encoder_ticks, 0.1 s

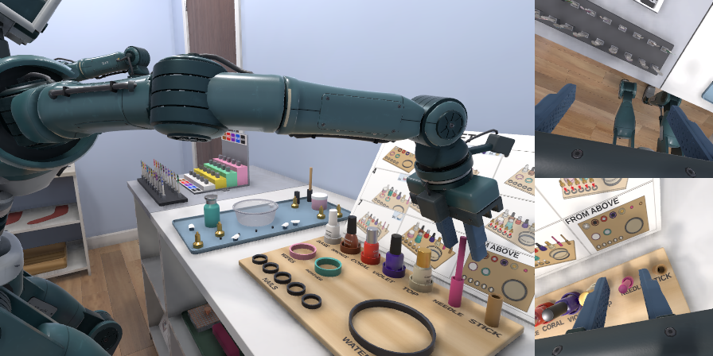R joints 105 73 -118 44 -72 58 -12, 486 -722 117, 40 -15 -90, -36 -93 0, 36. L joints 123 53 -101 112 -66 98 -122, 393 223 263, 0 0 -100, 0 -100 0, 110. Torso joints 341. Base. Camera -37 -863 335, 65 72 -23, 74 -67 -1
3241,2878,701,2547,1232,2713,1916,36,3446,2653,904,3318,1296,3159,663,110,341,0,0,2048

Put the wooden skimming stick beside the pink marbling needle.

3285,2875,652,2550,1245,2718,1916,36,3446,2654,904,3318,1297,3160,662,110,341,0,0,2048
